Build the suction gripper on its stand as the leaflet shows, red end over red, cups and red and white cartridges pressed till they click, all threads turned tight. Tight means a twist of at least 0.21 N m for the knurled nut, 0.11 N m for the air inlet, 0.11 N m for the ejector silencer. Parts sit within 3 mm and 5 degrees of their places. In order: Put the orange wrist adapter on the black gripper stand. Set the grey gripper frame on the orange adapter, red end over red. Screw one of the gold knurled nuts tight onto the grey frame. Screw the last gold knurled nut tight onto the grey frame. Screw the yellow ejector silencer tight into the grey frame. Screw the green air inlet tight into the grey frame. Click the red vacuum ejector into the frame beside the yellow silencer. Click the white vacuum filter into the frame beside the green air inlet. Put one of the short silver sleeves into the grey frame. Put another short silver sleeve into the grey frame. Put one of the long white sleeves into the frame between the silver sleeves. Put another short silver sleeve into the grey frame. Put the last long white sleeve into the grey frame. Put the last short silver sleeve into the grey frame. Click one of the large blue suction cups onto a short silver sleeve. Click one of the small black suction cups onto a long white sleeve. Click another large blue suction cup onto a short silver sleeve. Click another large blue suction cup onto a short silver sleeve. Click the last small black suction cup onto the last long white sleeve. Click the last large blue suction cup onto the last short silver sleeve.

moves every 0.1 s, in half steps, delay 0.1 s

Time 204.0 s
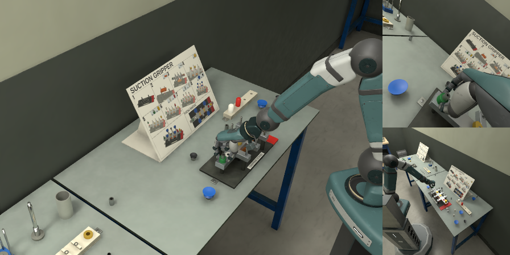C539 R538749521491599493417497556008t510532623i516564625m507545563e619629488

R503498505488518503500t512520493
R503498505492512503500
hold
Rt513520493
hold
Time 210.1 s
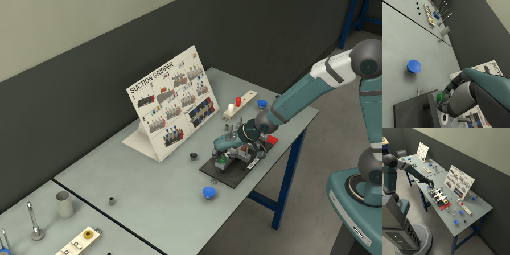C539 R538749521500597525401498510008t515531624i517564625m507544564e618629487

R501498504480528506500
R501500504480528506500
R502500503481528508500t507521493
R503500505481528508500
R503500505479530509500t511521493
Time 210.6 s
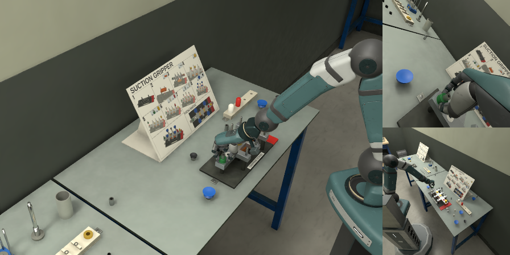C539 R538749521498600506407496536008t510532623i518564625m507545563e618629487

R503500505479530509500
R503500505481528508500
R504500507482526505500t514521493
R504500507484524506500t516521493
R504500507487520506500
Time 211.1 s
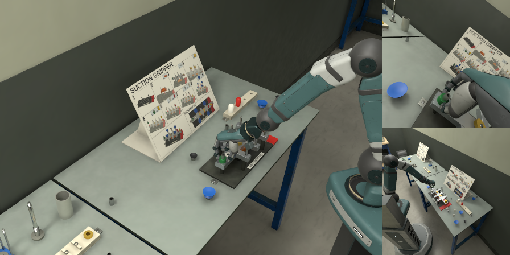C539 R538749521490599490420498559007t507533623i519564625m507545563e618629488

R502500503492512503500t518521493
hold
hold
Rt514519494i500482494
Rt513514497i499489497m500499504
Rt510498502i498508502m499499524
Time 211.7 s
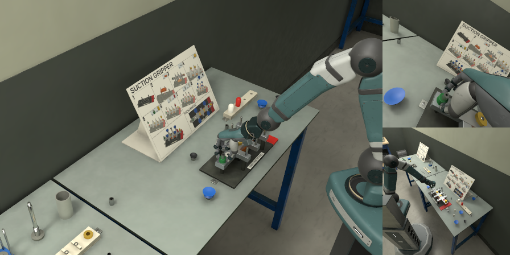C539 R538749521486598485425500566007t507533623i518564625m507545563e619629488

Rt507478504i500524503m498521553
Rt505463502i504532501m499547556
R501500502t501461498i505529498m500556539
Ri506520496m501543515
Rt501486497i504512497m501524503
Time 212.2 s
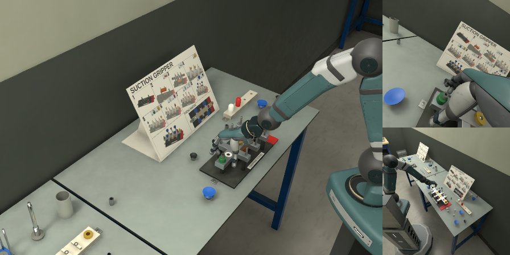C539 R539748521486598485425500567081t515497625i520597627m505587625e619629488

Rm501513499
hold
hold
R500480500t500509501i500490501m500489500
R502460503500502500500t500512501i500488501m500487500
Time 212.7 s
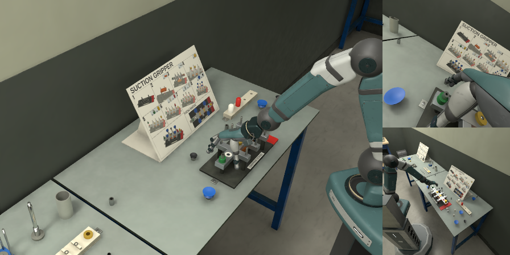C539 R539748521486598485425500567096t515488623i524606624m506606625e619629488

R506448516500504500500t500515501i500487500m500487500
R506446534502506499500t500513500i500489500m500488500
R512454562503510498500t500513500i500487500m500488500
R521466585505514497500t500512500i500487500m500488500
R521476597504514495500t500505500i500498500m500499500
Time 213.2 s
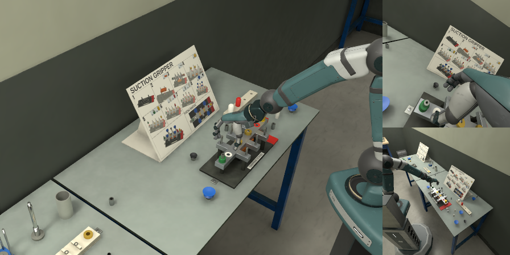C539 R541735531486598487430499571061t515508624i523585625m506584625e627626485

R522482598504514495500t500511499i500496500m500496499
R524486601505514497500t500501500i500499500m500499500
R526490603505512497500t500508499i500493499m500493499
R526496603504512495500t500498501i500498500m500498501
R526500603504512495500t500507500i500497500m500498500
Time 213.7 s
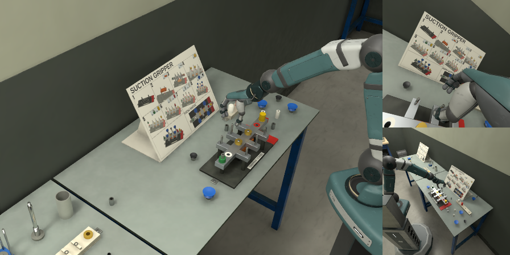C539 R547731558489599492440500580045t515518624i523578625m506578625e626628492

R527504602504510495500t500497501i500501501m500501501
R527506602505510497500t500498500
R524510601505508497500
R524514601504508495500
R526518600504508495500
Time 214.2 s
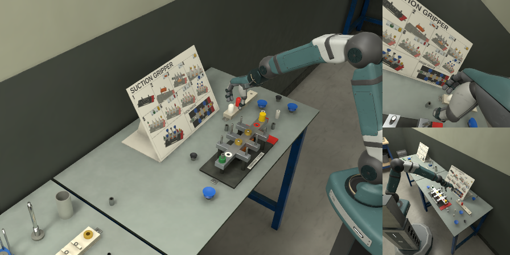C539 R553733585493600496447500585047t515516624i524578626m506579626e621633504

R525520599504506495500
R524524597504506495500
R524530594504506495500
R522534591505504497500
R521536585505504497500
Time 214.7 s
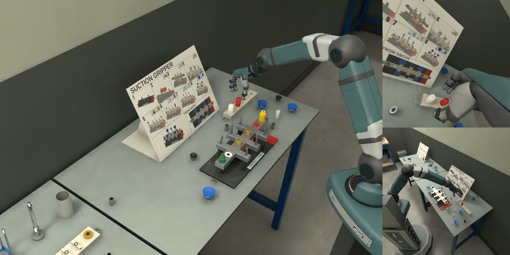C539 R559739611497600498452501588048t515516624i524578626m506579626e617643521

R518534570
R514530553503502498500
R509524535
R504520521502500499500
R504512509
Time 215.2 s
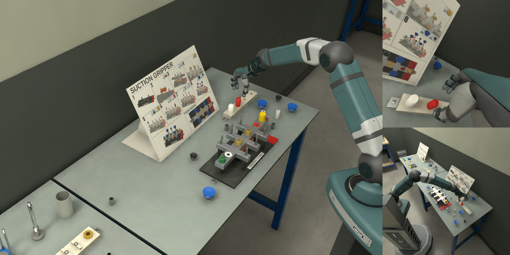C539 R563748626500600500454500589048t515516624i524578626m506579626e615654532

hold
hold
hold
R500516500t500505500i500494500m500494500
R500532500
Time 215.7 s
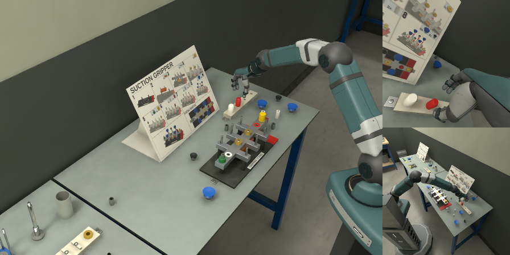C539 R563749627500600500454500589048t515516624i524578626m506578626e615655533

R499542498t500505500i500494500
R499542498t500505500i500494500m500494500
R500538500t500504500i500494500m500494500
R500530500t500504500i500493500m500494500
R500522500t500504500i500493500m500494500
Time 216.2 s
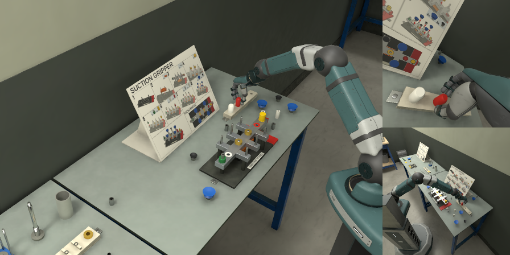C539 R563760627500600500454500589030t515523625i524568626m506569626e614659536

R500512500t500505500i500493500m500494500
R500506500t500505500i500493500m500494500
Rt500505500i500493500m500494500
Rt500505500i500499500m500494500
Rt500501500i500498499m500499499
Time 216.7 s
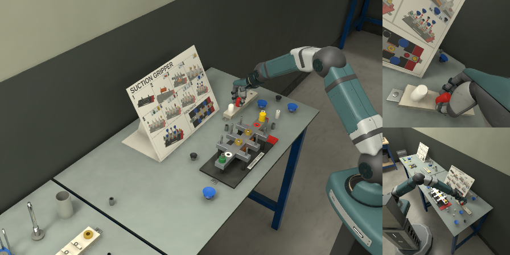C539 R563762627500600500454500589017t515529625i524560627m506561626e613661537

Rt501512497i499491497m500494497
Rt502523492i497485495m499489494
Rt503531487i496482493m499485492
Rt502523491i497486494m499488494
R500496500t502523491
